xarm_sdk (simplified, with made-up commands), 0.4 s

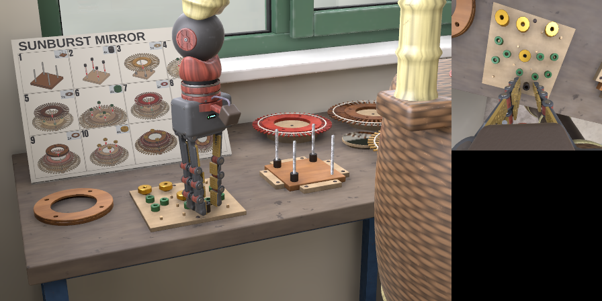R 337 364 35, 0 0 -100, 40 -92 0, 28. Camera -647 569 474, 92 -23 -33, -25 -97 -3
arm.set_servo_cartesian([336.7, 364.0, 34.8, 179.8, 0.0, 23.5])
arm.set_gripper_position(181)

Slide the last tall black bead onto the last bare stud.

arm.set_servo_cartesian([336.9, 364.1, 34.6, 179.8, 0.1, 23.5])
arm.set_gripper_position(59)
